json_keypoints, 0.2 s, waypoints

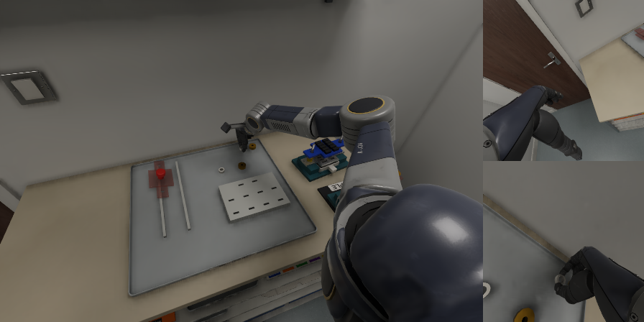R 650 -427 39, 0 0 -100, 97 -25 0, 6, tips 15 32 124, 16 62 125, 7 44 63, -10 42 56, -22 41 51. L 368 451 346, 0 0 -100, -100 0 0, 96, tips 15 12 123, 21 -106 124, 4 -106 125, -13 -107 122, -28 -104 102. Base. Head -34 44. Camera 101 -46 607, 59 -41 -70, -57 -83 0
{"right": {"points": [650.0, -427.0, 159.0, 637.2, -423.7, 39.0, 662.8, -430.4, 39.0], "thumb": [15.4, 31.5, 124.0], "index": [16.0, 62.2, 125.4], "middle": [6.5, 43.7, 63.5], "ring": [-9.7, 41.5, 56.4], "little": [-21.7, 41.4, 51.2]}, "left": {"points": [368.4, 451.1, 466.1, 310.0, 451.0, 346.3, 426.0, 451.0, 345.9], "thumb": [15.1, 12.0, 123.1], "index": [21.1, -105.7, 124.2], "middle": [4.0, -106.2, 125.3], "ring": [-12.5, -106.9, 121.5], "little": [-28.1, -104.4, 102.2]}, "base": [0.0, 0.0, 0.000], "head": [-0.601, 0.768]}

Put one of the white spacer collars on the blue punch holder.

{"right": {"points": [616.8, -466.8, 199.0, 607.3, -464.1, 79.0, 626.6, -469.3, 79.0], "thumb": [16.2, 42.5, 120.8], "index": [17.0, 52.1, 122.3], "middle": [6.5, 43.7, 63.9], "ring": [-10.2, 42.6, 55.9], "little": [-21.2, 41.1, 51.4]}, "left": {"points": [367.8, 450.8, 466.4, 309.6, 450.7, 346.5, 425.6, 450.7, 346.4]}, "base": [0.2, 0.6, 0.001]}
